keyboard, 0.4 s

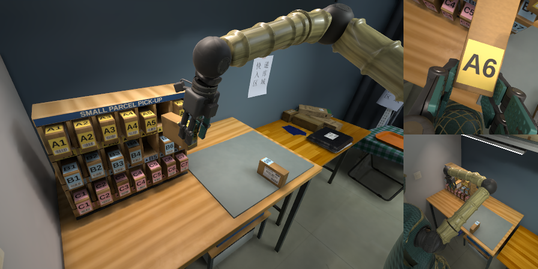R -15 301 510, -18 97 18, 72 0 70, 42. Base. Camera 649, 2 51 86, 100 -4 0

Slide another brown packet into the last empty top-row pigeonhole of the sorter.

> a2 r5 s2 e7 x4
